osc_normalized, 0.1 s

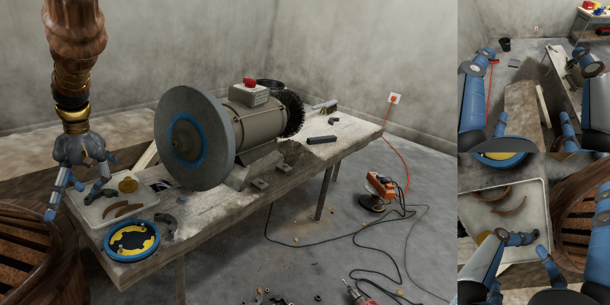R 225 -264 53, 0 0 -100, -12 99 0, 20, tips 0 -21 177, 144 0 159, 0 19 176, -142 0 161. L 641 196 726, 66 -56 -50, -13 -74 66, 195, tips 0 110 179, 110 0 179, 0 -110 179, -110 0 179. Base. Camera -314 -828 579, 84 25 -48, 33 -94 8

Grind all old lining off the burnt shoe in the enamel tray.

[0.000, 0.000, 0.000, 0.000, 0.000, 0.000, 0.83, 0.000, -0.009, 0.005, 0.000, 0.000, 0.000, 0.000, 0.015, 0.009, -0.011, 0.000, -0.007, 0.000, 0.000, 0.000, 0.000, 0.000, 0.000, -1.00, 0.000, 0.000, 0.000, 0.000, 0.000, 0.000, 0.000, 0.000, 0.000, 0.000, 0.000, 0.000, 0.000, 0.000, 0.000]
